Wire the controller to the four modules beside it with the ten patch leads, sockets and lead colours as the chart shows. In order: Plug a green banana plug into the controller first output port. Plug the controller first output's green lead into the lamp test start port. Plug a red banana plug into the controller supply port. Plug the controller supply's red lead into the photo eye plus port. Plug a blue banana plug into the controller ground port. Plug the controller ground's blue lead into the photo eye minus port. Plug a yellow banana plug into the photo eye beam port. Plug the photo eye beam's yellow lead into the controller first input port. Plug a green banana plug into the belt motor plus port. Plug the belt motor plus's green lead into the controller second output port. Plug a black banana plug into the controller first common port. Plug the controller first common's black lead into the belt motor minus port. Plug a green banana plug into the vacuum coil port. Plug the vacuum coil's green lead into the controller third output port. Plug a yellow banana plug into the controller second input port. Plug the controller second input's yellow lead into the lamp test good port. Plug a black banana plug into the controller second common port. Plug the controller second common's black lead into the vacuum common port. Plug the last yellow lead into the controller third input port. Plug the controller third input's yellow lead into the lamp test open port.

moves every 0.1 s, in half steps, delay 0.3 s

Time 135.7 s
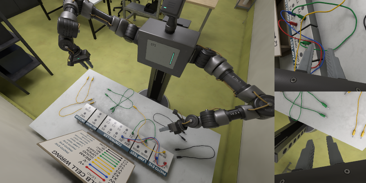C558 R423657394527596507404528494026e410583452 L541704305430571503570568521026e645626305

L459514556454580518500
L459516556455580520500
L459518557458578523500
L458520559457578527500e443530486
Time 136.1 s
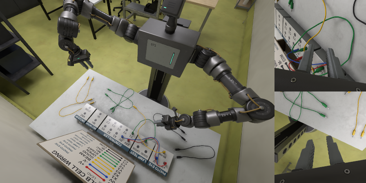C558 R423657394527596507404528494026e410583452 L533707316431570520559569458026e634627302

L458522559457576532500
L458522559458576534500
L457526561461574539500
L457530561463572540500
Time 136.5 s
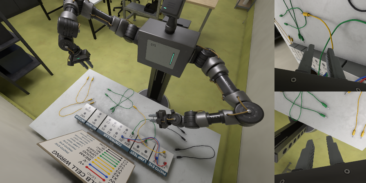C558 R423657394527596507404528494026e410583452 L524711328435567536512556418026e622632299

L456534559464568542500
L457538555468564542500
L466544547475548534500
L472542537483532524500
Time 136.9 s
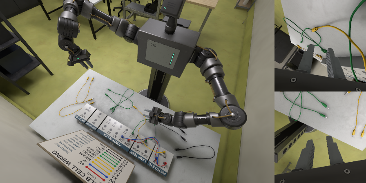C558 R423657394527596507404528494026e410583452 L515716341440562551454527415026e607638298

L484528520491516514500
hold
L500500500
hold
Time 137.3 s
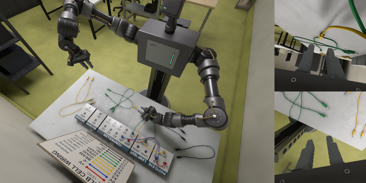C558 R423657394527596507404528494026e410583452 L508725350445558560427501432026e597645299

hold
L490506511
L477512524500496500500
L467520533500494500500
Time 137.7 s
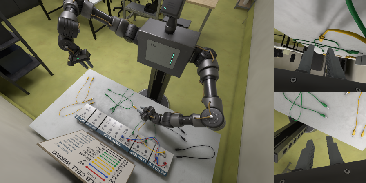C558 R423657394527596507404528494026e410583452 L508725350445558560426500432026e597645299

L465526534500494500500
L470530530500496500500
L477530522500496500500
L486522514
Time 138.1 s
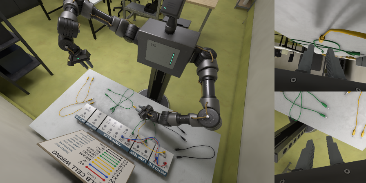C558 R423657394527596507404528494026e410583452 L503728355443558559428500430026e591650301

L491516507
hold
hold
hold
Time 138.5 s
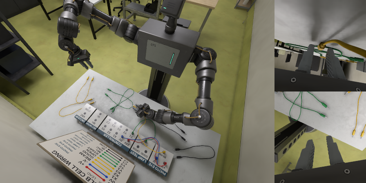C558 R423657394527596507404528494026e410583452 L499734359442558558430500429026e587655303

L500500500500500500474
hold
hold
hold
hold
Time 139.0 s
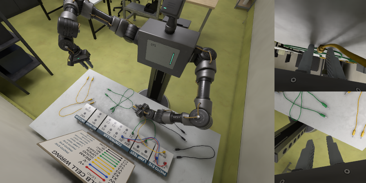C558 R423657394527596507404528494026e410583452 L499734359442558558430500429022e587655303

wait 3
L503464499
L507426498
L511392493501498498500
L518378491505494493500
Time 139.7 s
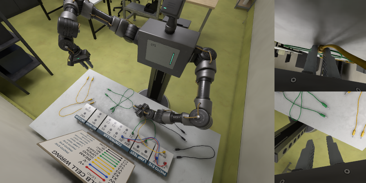C558 R423657394527596507404528494026e410583452 L499734359442558558430501429013e588654303

L524366487508490490500e542396483
Re500500500 L528366487511486487500e544394490
L529364483514482484500e553392495
L532368482516478480500
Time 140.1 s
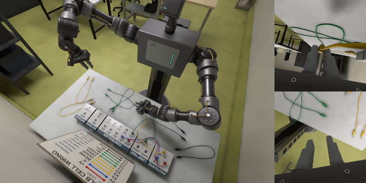C558 R423657394527596507404528494026e410583452 L501712358442558557432503427013e595636299

L534366480518476479500
L539368480519472475500
L542372477523466472500e572406525
L545378475528458468500e572412532
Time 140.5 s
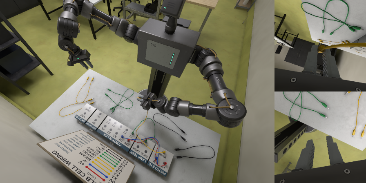C558 R423657394527596507404528494026e410583452 L508684354441560554445518419013e607615299

L545394475535446461500e571426533
L541414474541438457500e561440532
L529446478544430454500
L514472486546426455500
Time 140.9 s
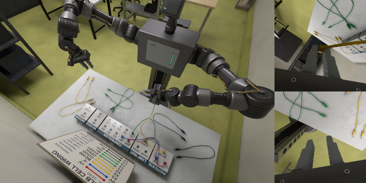C558 R423656394527596507404528494026e410583452 L517658349440564549474542413013e622598305

L495500496547424457500
L475516504546424459500e461478503
L458534511547422463500e437480499
L442544514546420465500
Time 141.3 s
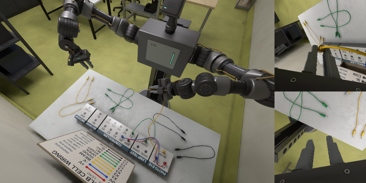C558 R423656394527596507404528494026e410583452 L522649346439569539532566432013e626591308

L432554512545422469500
L423560507544422471500
L418564497543422475500
L417564488542422477500e391520504
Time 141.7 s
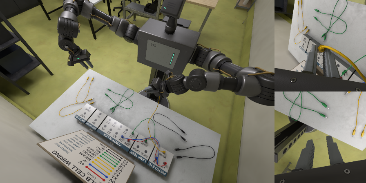C558 R423656394527596507404528494026e410583452 L512656348439574529574566485013e610588308

L416564473541422480500
L420562457538424484500
L428562434537426485500
L436562416536430487500
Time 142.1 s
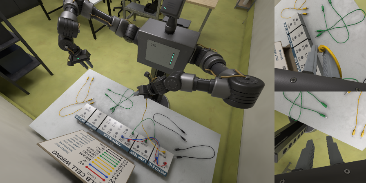C558 R423657394527596507404528494026e410583452 L496669347440578519576547546013e587593308

L446564400533434490500e465562492
L451566392530436494500e468564493
L455566387529438495500e472566494
L458570390527444497500e469572498
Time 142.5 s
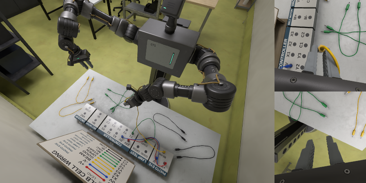C558 R423657394527596507404528494026e410583452 L481682333442581510545522586013e576605307

L465580401518462498500e468574501
L471592420509478499500e464578506
L482592449e475572506
L492580474e482558504
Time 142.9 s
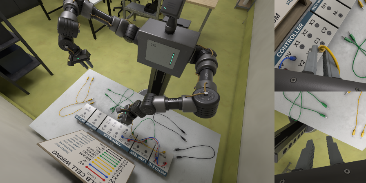C558 R423657394527596507404528494026e410583452 L472696312442582502507502600013e569619307

L500548489e493536502
hold
L503502499
hold
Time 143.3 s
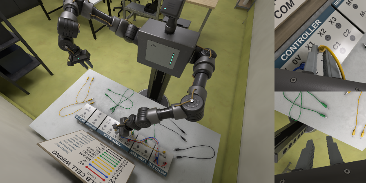C558 R423657394527596507404528494026e410583452 L468713302443582501501500600013e565631308

hold
L500502500
L501506498503500499500
L501510498
L500512500
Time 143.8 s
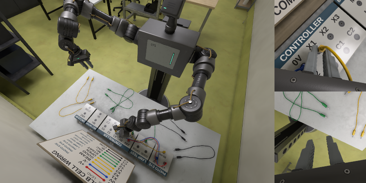C558 R423657394527596507404528494026e410583452 L468714302443582501501500600013e565631308

L500512500
L500512500
L501512498
L500512500
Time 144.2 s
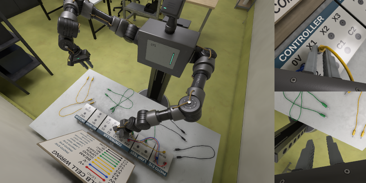C558 R423657394527596507404528494026e410583452 L468716302443582502501499600013e564633308

L500512500
L502512501
L502514501
L502516501
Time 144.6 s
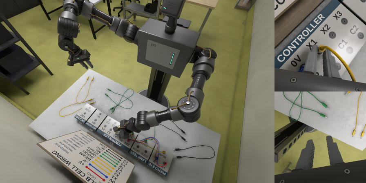C558 R423657394527596507404528494026e410583452 L468719302443582502501499600013e564635308

L500518500
L500516500
L502520501
L500524500
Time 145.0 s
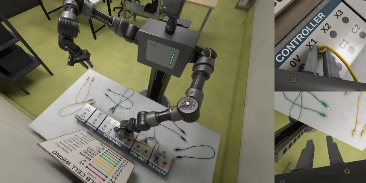C558 R423657394527596507404528494026e410583452 L468720302442582501501499600013e564637308

L501528498
L500528500
L499502497501500498500
L501502498
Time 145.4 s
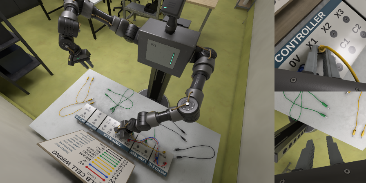C558 R424656395527596507404528494026e410583452 L468722302442581501501500600013e564638309

hold
hold
hold
hold
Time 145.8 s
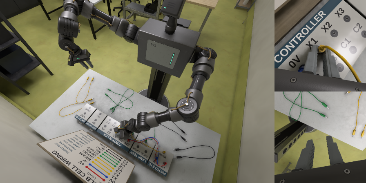C558 R423657394527596507404528494026e410583452 L468722302442582502502499600013e564638308

L502500501
L502498501
L502498501501500498500
hold
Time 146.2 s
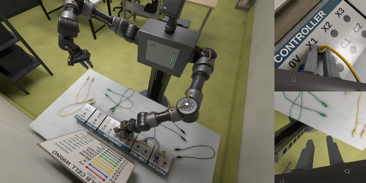C558 R423656395527596507404528494026e410583452 L468722302442582502501499600013e564638308

hold
L502498501500500500513
hold
hold
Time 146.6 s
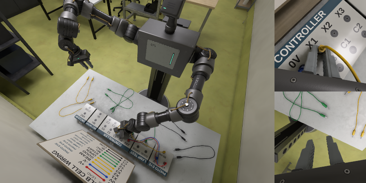C558 R423657394527596507404528494026e410583452 L468722302443582502501499600013e564638309

hold
R503502497500498500500 L503494499
R521512482497492503500 L516470497
R540526465491482507500 L530440498
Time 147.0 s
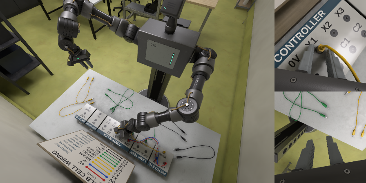C558 R423657394527596507404528494026e410583452 L468722302443582502501499600025e564638308

R554546455486468514500 L547416498501500498500e554432474
R558562455483458517500 L562402499503498497500e561420477
R553574457482448521500e497518442 L577404499510494489500e565418483
R546580459481442523500e499526432 L590412502519488483500e566422487
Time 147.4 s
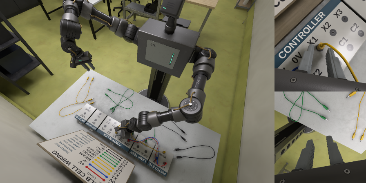C558 R428660390523597505404524484026e410584447 L472714302443582501501499600026e571630305

R543580462484438526500e505522419 L605424503523484478500
R542576464486436529500e517514409 L616434503524484474500
R542570466489434532500e530510398 L624444503524484474500
R539564467492434533500e541510389 L628450503524482474500
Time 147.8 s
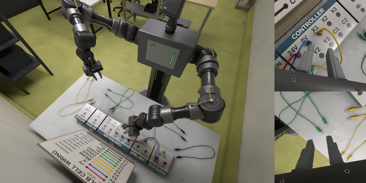C558 R438676381507600500415506448026e410587433 L488695302449586505494491599026e585614302

R539560467496432535500e556512378 L630454504522482474500
R537556468500434536500 L628458503518484474500
R537556468504434537500 L628458503518484474500
R539554467506436538500e602534366 L630458504515486476500
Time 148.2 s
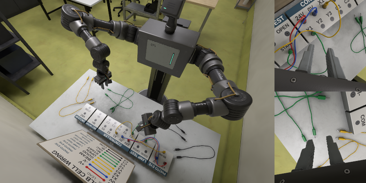C558 R446690374486599492448486416026e418590410 L513683302463592513480478595026e602604302

R542558466509438539500e626538366 L632458504514486477500
R539560467513442541500e637554376 L632458504512488479500
R533568467516448539500e626574396 L632458504510488482500
R523572470515454535500e617578420 L630458504508490484500e578460536
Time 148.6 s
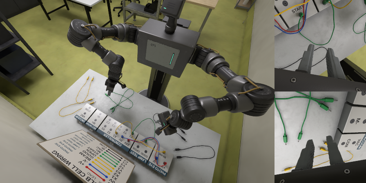C558 R454702367466593484496482402026e439596383 L539675302476595520465473590026e618597305

R511570476510468525500e583572446 L626458504507492486500e578458544
R499560485505480515500e544562471 L626458504507494487500e574458549
R494538494502492507500 L621460507506494489500e571464551
L613462504503496491500e563466550
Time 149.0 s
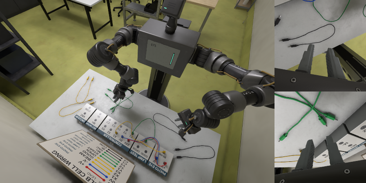C558 R460716361450584479534497406026e462612365 L566666302485596524455472585026e636590312

R500500500500500500500 L599468503e554472546
R500498500 L580474503e542482538
L546486501e524492521
L517494500
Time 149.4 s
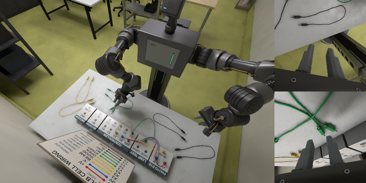C558 R460723359447582477540500408026e464617364 L590658303490596526450472582026e650583322

hold
hold
hold
R487504495500496500494
